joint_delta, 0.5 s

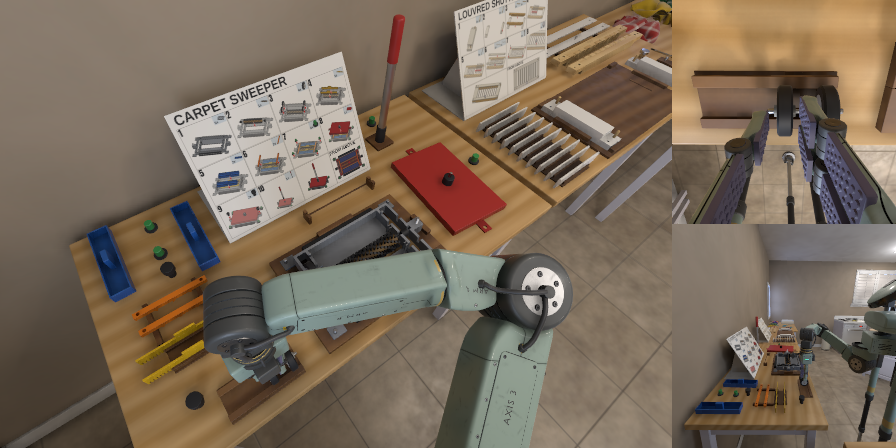R joints 44 110 -69 127 -61 94 68, 534 151 68, 0 0 -100, 34 -94 0, 25. Torso joints 580. Base. Camera 371 85 694, 55 -17 -82, -26 -96 2

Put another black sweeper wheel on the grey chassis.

R501496490508491492503500
